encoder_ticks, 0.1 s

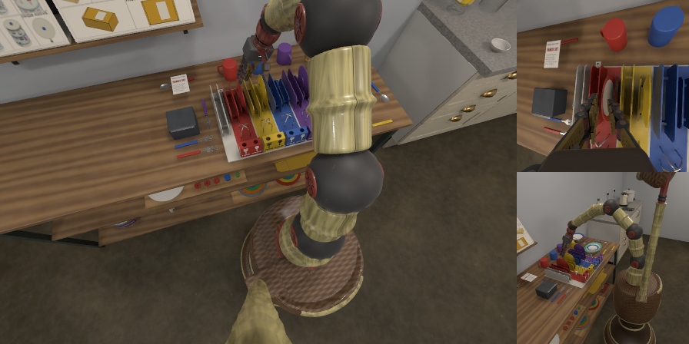R joints 17 14 29 82 30 45 -31, 693 -92 193, 31 28 -91, -4 -95 -31, 18. Torso joints 129. Base. Camera 29 163 837, 36 -18 -92, -44 -90 0
2236,2207,2378,2984,2394,2566,1691,18,129,0,0,2048

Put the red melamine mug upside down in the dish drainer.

2213,2268,2361,2914,2364,2553,1660,58,129,0,0,2048
